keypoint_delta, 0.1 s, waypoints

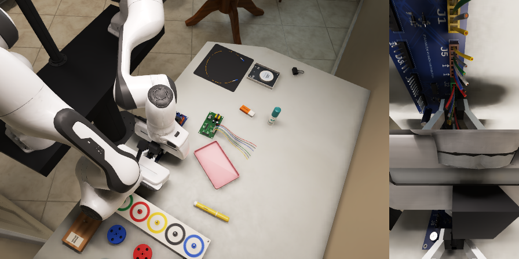R -118 825 362, 45 41 79, 87 0 -49, 7. L -85 837 390, -6 99 -10, 87 0 -50, 7. Camera 859, 3 87 49, 100 -4 0

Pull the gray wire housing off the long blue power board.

R500506502505502495494502502 L502497506487497490498497483
